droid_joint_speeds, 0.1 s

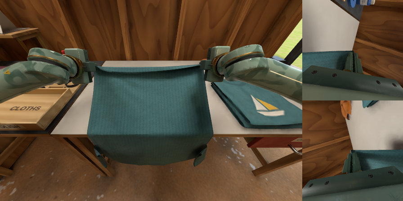R joints 100 51 -72 118 58 -89 4, 671 -222 1001, 91 1 -42, -42 0 -91, 3. L joints 99 56 -71 120 57 -84 2, 667 245 996, 91 -1 -41, 41 1 91, 3. Torso joints 166. Base. Head 0 43. Camera 231 0 1202, 73 0 -68, 0 -100 0

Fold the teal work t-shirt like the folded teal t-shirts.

[0.01, 0.01, 0.00, 0.03, 0.01, -0.02, 0.02, 0.98, 0.01, 0.01, 0.00, 0.03, 0.01, -0.02, 0.01, 0.97, 0.000, 0.095, 0.000, 0.00, 0.00, 0.00]
